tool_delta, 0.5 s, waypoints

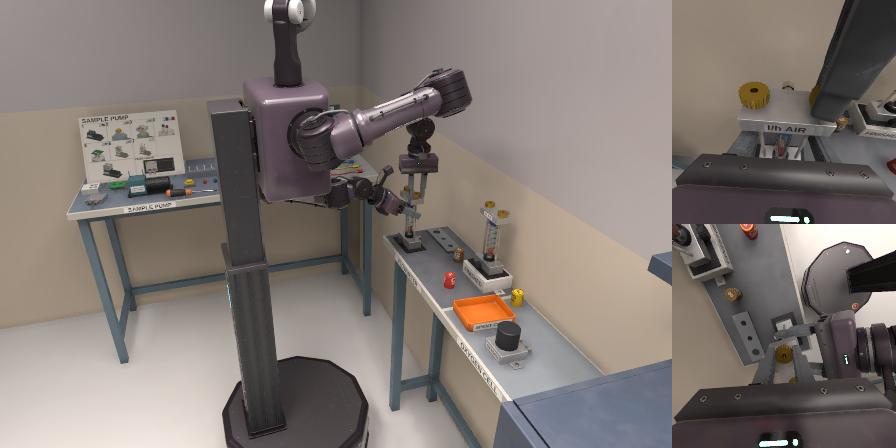R 237 604 1363, 0 100 0, -100 0 -6, 23. L 228 679 1394, 82 50 26, 30 0 -95, 67. Base. Camera 805, -1 46 89, 100 2 0

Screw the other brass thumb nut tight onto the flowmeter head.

R499501503500500596511 L500500500500500500494 B500500500
